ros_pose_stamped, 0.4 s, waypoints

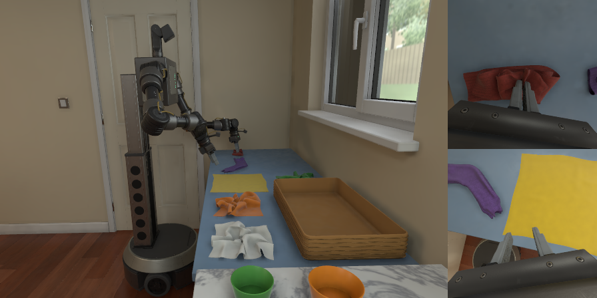R 388 -300 897, 40 16 -90, 39 -92 0, 42. L 546 248 827, 19 -6 -98, -30 -95 0, 4. Base. Camera 431 -1753 1299, 0 98 -22, 100 -1 -2
right_pose: {position: {x: 0.3877, y: -0.3002, z: 0.8971}, orientation: {x: -0.956, y: -0.192, z: -0.218, w: 0.041}}
right_gripper: {position: 0.0415}
left_pose: {position: {x: 0.5458, y: 0.2475, z: 0.8271}, orientation: {x: 0.983, y: -0.152, z: 0.097, w: 0.016}}
left_gripper: {position: 0.0044}
base: {forward: 0.0000, left: 0.0000, turn_left: 0.000}

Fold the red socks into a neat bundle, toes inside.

right_pose: {position: {x: 0.3878, y: -0.3001, z: 0.8972}, orientation: {x: -0.956, y: -0.192, z: -0.218, w: 0.041}}
left_pose: {position: {x: 0.5422, y: 0.2416, z: 0.8437}, orientation: {x: 0.983, y: -0.155, z: 0.095, w: 0.025}}
left_gripper: {position: 0.0003}
